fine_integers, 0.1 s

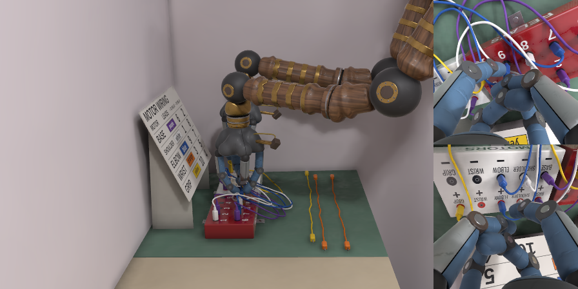R 708 -225 119, 18 18 -97, 68 69 26, 0, tips 0 8 165, 20 0 179, 0 -25 113, -20 0 178. L 674 -24 82, 2 -7 -100, -33 94 -7, 0, tips 0 -16 154, 13 0 179, 0 24 112, -13 0 178. Base. Camera 522 1474 600, 14 -96 -25, -99 -12 -6
70813,-22482,11879,11525,27936,3646,0,0,816,16541,2012,-16,17872,1,-2526,11264,-2004,-41,17848,67361,-2422,8241,-5269,30880,-1062,0,0,-1616,15355,1297,21,17871,-1,2365,11244,-1273,0,17847,0,0,0

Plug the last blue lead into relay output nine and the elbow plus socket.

70821,-22482,11868,11526,27937,3641,2,0,934,16463,1967,56,17886,1,-2557,11352,-2016,-32,17847,67375,-2498,8056,-7402,30399,-1037,46,0,-2024,15001,174,22,17273,-1,2569,11292,-23,6,17126,2,0,2
